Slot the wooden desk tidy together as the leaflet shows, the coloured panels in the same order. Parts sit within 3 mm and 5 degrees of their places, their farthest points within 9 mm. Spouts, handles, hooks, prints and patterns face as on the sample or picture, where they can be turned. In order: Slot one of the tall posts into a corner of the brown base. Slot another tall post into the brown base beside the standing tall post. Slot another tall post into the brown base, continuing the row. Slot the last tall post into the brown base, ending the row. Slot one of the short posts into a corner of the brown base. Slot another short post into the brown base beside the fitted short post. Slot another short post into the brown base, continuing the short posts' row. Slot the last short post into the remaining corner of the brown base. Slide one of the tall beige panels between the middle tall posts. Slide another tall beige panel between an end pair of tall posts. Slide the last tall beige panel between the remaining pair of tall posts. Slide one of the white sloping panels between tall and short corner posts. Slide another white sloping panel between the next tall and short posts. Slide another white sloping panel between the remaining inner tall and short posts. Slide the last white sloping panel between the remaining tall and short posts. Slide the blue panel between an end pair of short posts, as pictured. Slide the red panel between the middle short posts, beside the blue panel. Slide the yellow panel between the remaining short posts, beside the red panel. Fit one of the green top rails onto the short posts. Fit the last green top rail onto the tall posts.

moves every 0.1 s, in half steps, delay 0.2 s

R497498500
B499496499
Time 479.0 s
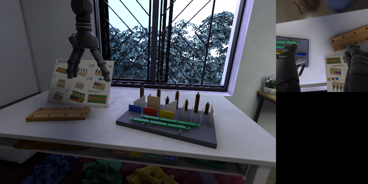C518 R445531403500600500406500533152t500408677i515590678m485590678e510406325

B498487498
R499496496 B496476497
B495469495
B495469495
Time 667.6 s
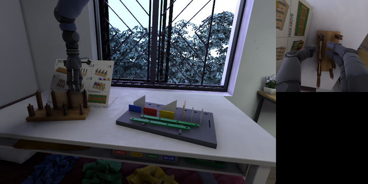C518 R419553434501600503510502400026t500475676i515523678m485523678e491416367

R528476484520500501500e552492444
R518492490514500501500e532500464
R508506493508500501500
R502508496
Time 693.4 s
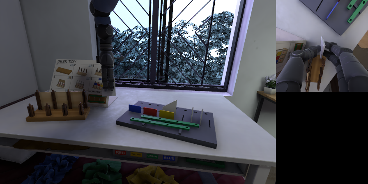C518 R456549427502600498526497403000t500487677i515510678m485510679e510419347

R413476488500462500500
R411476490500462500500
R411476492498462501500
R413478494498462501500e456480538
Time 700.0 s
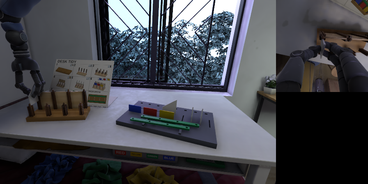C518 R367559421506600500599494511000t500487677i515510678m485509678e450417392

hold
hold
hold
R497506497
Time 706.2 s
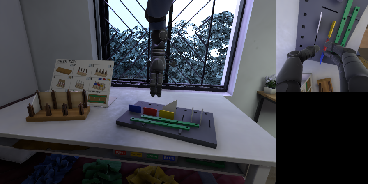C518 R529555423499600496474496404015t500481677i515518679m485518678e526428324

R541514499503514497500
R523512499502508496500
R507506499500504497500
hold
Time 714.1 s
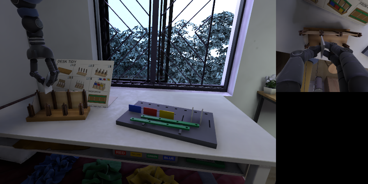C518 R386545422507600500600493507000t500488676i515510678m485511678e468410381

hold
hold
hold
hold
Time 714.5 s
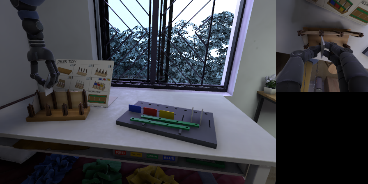C518 R386546422507600500600493507000t500488676i515510678m485511678e468411381

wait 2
R497500500
R499502498
R497504497
R497504497
R496506498
R497508500
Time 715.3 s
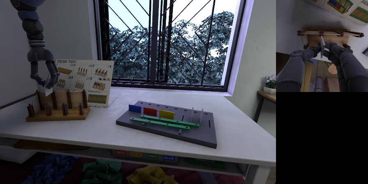C518 R386547422507600500600493507000t500488676i515510678m485511678e468412381

R497508500
R497504500i500497499m500496498
hold
R497498497
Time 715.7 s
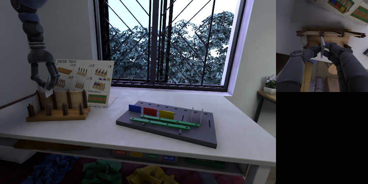C518 R386549422507600500600493507000t500488676i515510678m485511678e468413382

R497498497
hold
R497500500
R497506500
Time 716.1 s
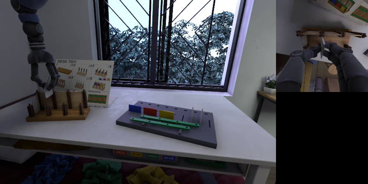C518 R386549422507600500600493507000t500488676i515510678m485510678e468413382

R496514498
R497524497500502500500
R499528498
R497526500
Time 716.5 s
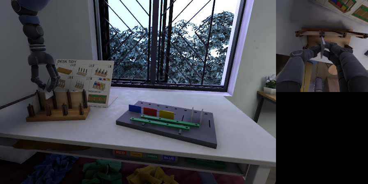C518 R386552422507600500600494507000t500488676i515510678m485510678e468416383

R497522500
R499514498
R499510498e497504503
R499508498e497504503
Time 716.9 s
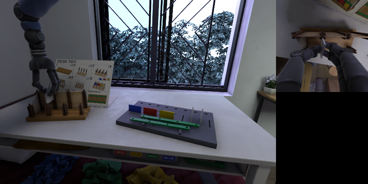C518 R386558422506600500600494507000t500488676i515510678m485510678e468420384

R497508497
R497510497
R499510498
hold
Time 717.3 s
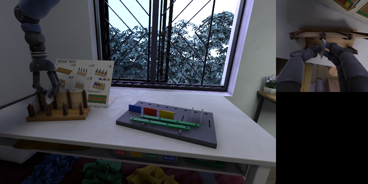C518 R386559422506600500600494507000t500488676i515510678m485510677e467420385

hold
hold
R499494498
R499488498
R497476500
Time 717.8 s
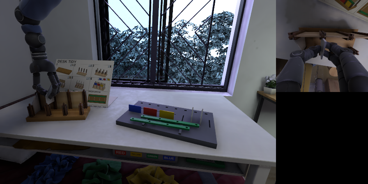C518 R386559422506600500600494507000t500488676i515510678m485511677e467420385

R497468500
R496472498
R497482497
R499490498
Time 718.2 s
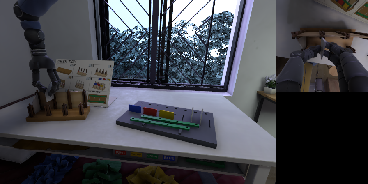C518 R386555422506600500600494507000t500488676i515510678m485511677e468417383

hold
hold
hold
hold
hold
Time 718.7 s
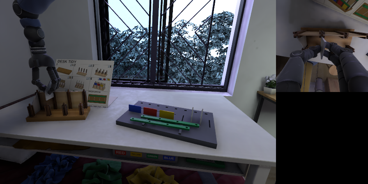C518 R386554422506600500600494507000t500488676i515510678m485511678e468416383

Rm500497499
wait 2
R496500498502498499500
R497502497504498499500
R497502497507498499500
R497502497510498499500
R497504497510498499500
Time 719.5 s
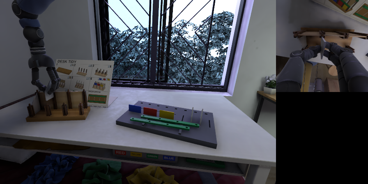C518 R386554422507600502599493507000t500488676i515510678m485511678e468417383

R497506497507498499500
R497508497504500499500
R496510498504500499500
R496512498
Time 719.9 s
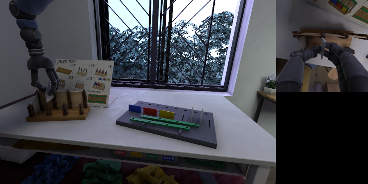C518 R386556422507599508599492508000t500488676i515510678m485511678e468417383

R497510500
R499504498
hold
hold
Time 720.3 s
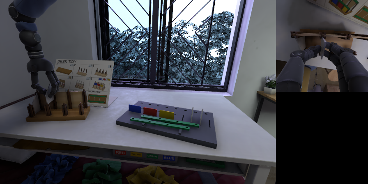C518 R386558422508599509599492508000t500488676i515510678m485511678e468419384

hold
R497498500
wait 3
R499498498498500501500
R499500498
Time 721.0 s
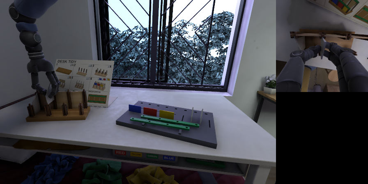C518 R386558422508599509599492508000t500488676i515510678m485511678e468419384

R497504500
R497506500
R497506500
R497506497
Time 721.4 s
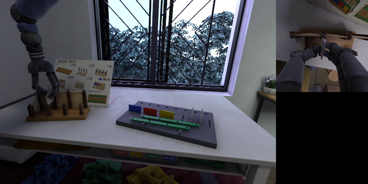C518 R386560422507599508599492508000t500488676i515510678m485511678e469420384

R497506497
R499504498
R497502500
hold
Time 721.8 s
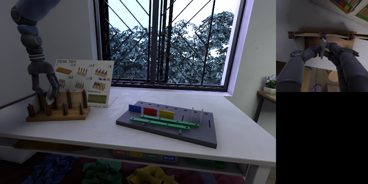C518 R386561422507599508599492508000t500488676i515510678m485511678e468421384

hold
Ri500495498m500498500
R499500498
R499506498
R497516497
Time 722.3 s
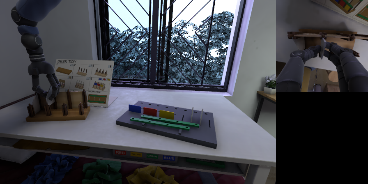C518 R386561422507599508599492508000t500488676i515510678m485511678e468421384

R496532498
R497542500502500499500e495528510
R497538500
R497526500
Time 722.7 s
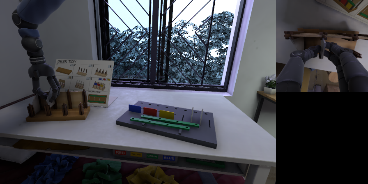C518 R386568422507599508599492508000t500488676i515510678m485511678e467426386

R499518498
R499514498
hold
hold
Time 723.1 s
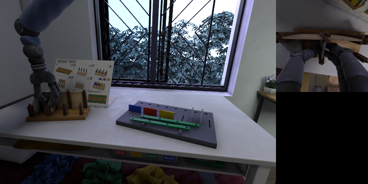C518 R386573422507599509599492508000t500488676i515510678m485511678e467429387

Rm500496499
hold
Rt500503499i500497499m500497499
Rt500501500i500499500m500499500
Rt500499500i500501500m500501500
Rt500498500i500502500m500503500
Rt500497500i500504500m500504500
Rt500496500i500505500m500505500
Rt500495500i500506500m500505500
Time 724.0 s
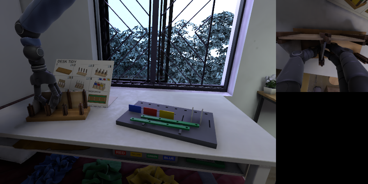C518 R386573422507599509599492508004t500486676i515512678m485513679e467429387

hold
hold
hold
hold
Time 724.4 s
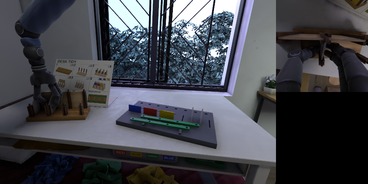C518 R386573422507599509599492508014t500481676i515518678m485518679e467429387

hold
R497494500
R499486498
R499472498t500501500i500499500m500498500
R502450499m500499500
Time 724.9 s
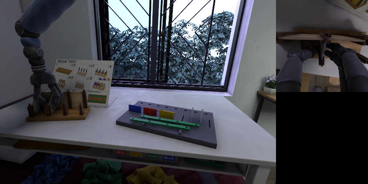C518 R386572422507599509599492508015t500481676i515518678m485518679e467429387

R507430499
R523412496
R543406494498502501500e550436451
R570416492498506504500e571444435
